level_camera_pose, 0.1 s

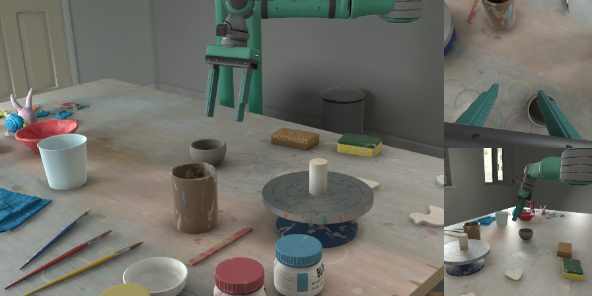R -12 417 1363, -18 95 -27, -84 0 55, 77. Camera 581, -1 35 94, 100 4 0
R497604591482595473416500555077

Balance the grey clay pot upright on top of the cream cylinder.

R495606595481595474418500557101
